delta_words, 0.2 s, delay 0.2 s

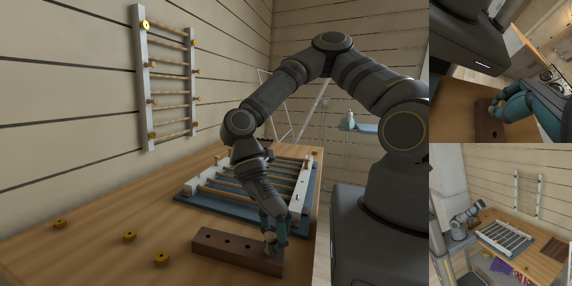R 102 261 320, 1 100 0, 41 -1 -91, 4, tips 13 30 104, 20 44 105, 6 49 105. Base. Camera 309, 0 24 97, 100 0 0

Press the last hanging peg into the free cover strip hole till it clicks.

R left 4 up 37 away 9 cw 1 close 4t501507498i499498499m500495498
